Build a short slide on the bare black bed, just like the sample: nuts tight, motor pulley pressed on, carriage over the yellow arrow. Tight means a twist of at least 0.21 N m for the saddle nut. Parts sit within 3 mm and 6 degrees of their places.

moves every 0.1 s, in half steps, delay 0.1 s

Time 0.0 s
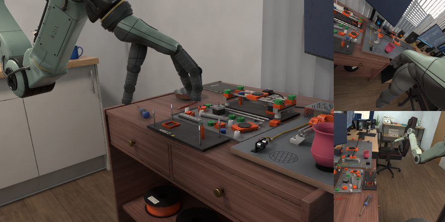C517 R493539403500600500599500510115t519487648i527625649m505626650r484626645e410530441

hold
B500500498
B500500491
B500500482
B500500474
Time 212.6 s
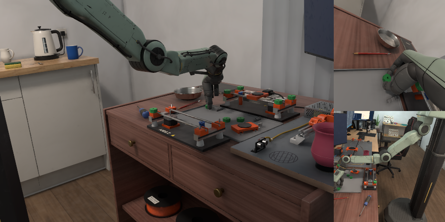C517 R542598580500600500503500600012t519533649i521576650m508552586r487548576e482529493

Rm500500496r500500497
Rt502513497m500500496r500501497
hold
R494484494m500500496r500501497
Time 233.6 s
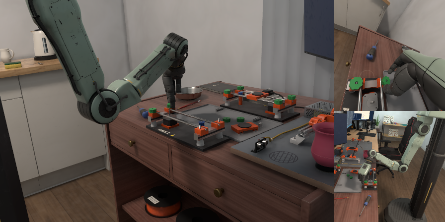C517 R497581542500600500493500600025t515524649i520584650m508552590r487549579e445558460

R532500474t502502500
R555500496
R545500523t499500500
R510500538
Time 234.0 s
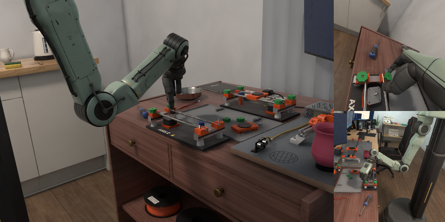C517 R500581538500600500493500600021t520529649i520587651m508552590r487549579e446558459

R468498526
R443500502
R455500477
R489500463t506506499
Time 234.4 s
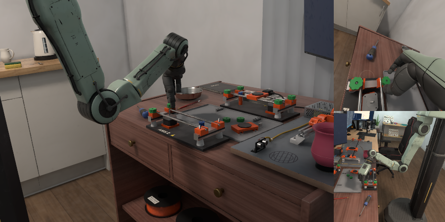C517 R497581542500600500493500600025t515524649i520584650m508552590r487549579e445558460

R532500474t502502500
R555500494
R544500510t499499500
R516500518
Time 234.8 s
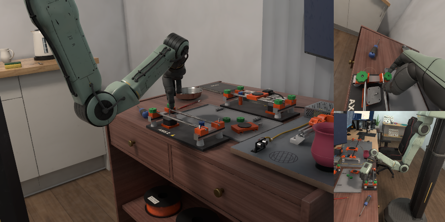C517 R500581537500600500493500600021t520529649i520587651m508552590r487549579e446558459

R500498514
hold
hold
hold
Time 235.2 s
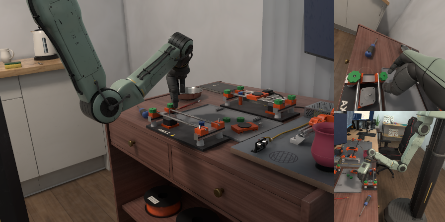C517 R502581540500600500493500600020t520528649i520584650m508552590r487549579e448557461

R499502512
R493500522
R468500515
R448500499
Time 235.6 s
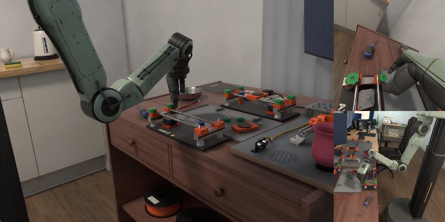C517 R502581542500600500493500600021t519528649i520584650m508552590r487549579e448557462

R456500475
R487498462t506507500
R531500472t502503500
R555502497t500501500
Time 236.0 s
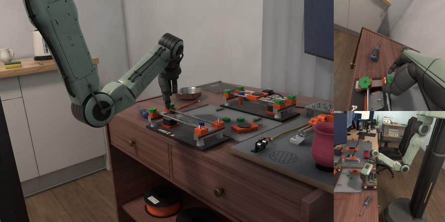C517 R495581538501600500493500600021t519528649i520584650m508552590r487549579e443559457

R545502523
R510500538
R468498526
R443498502
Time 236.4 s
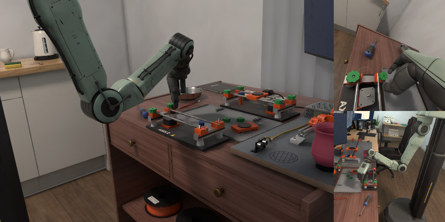C517 R502582542500600500493500600020t520529649i520584650m508552590r487549579e448557461

R455498477t505502500
R489498463t506506500
R531502472
R555502494t500501500
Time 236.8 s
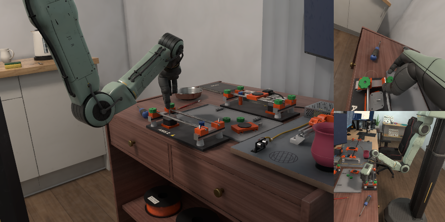C517 R495581538501600500493500600021t519528649i520584650m508552590r487549579e443559457

R544500510
R516500518t499499500
R500498514
R498498506
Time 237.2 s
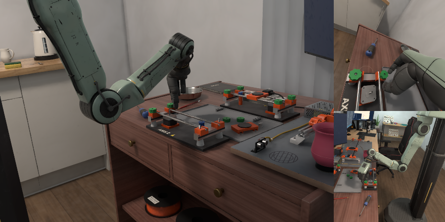C517 R503581539500600500493500600020t520529649i520584650m508552590r487549579e448557460

hold
hold
R496500499500514500500t500501500i500499500
R488500499497526501500
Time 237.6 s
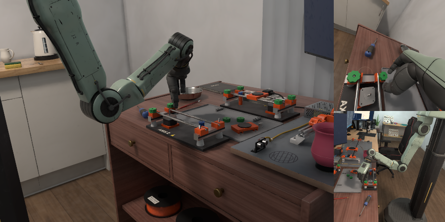C517 R503581540500600500493500600020t519529649i520584650m508552590r487549579e448557461

R484500499497530501500
R488500499497530501500
R488500499497528501500
R490500500498526499500
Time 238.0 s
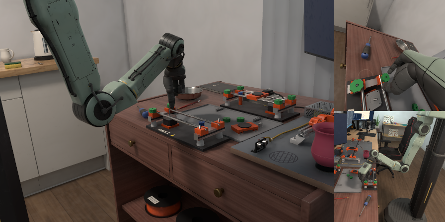C517 R500581540499600498514502599019t519529649i520583650m508552590r487549579e443559458

R493500500498516499500
hold
hold
Rt500503500i500497500
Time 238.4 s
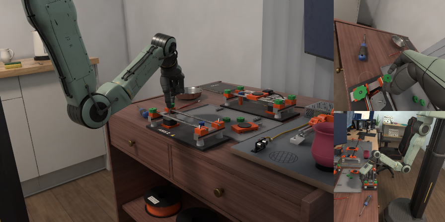C517 R499581540499600497527503596019t519529649i520583650m508552590r487549579e440559457

Rt500506500i500494500
hold
Rt500502500i501494500
Rt500502499i500498499
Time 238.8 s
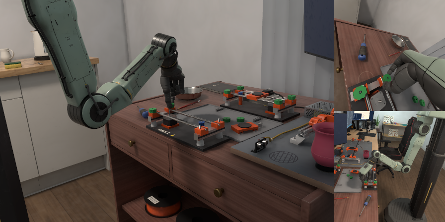C517 R499581540499600497527503596014t519533649i520579650m508552590r487549579e440559457

Rt501512497i502489497m500500498r500500499
Rt502523493i503479493m500499496r500500496
Rt503530490i505473490
R500500500500504500500m500500496r500500496
R500500500500516500500m500500496r500500497
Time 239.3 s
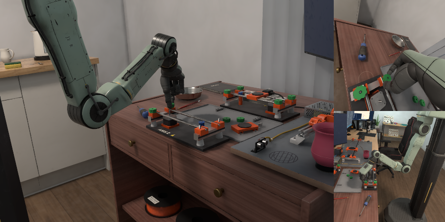C517 R499581540499600497527503596010t519535649i521577650m508552587r487549576e440559457

R499500502500526500500m500500496r500500497
R497500501500532500500i502474490m500500496r500500497
R500500500500534500500t506528490m500500496r500501497
R500500500500536500500
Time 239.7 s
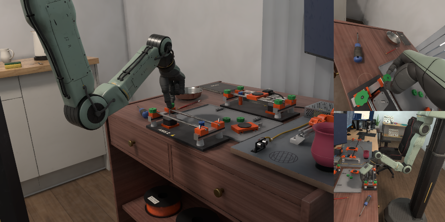C517 R499581540498600497543503590010t517535648i524576650m508552582r487549572e438560455

R500500500500536500500m500500496r500501497
R500500500500534500500
R500500500498534499500t509528491m500501498r500501498
R500500500498534499500
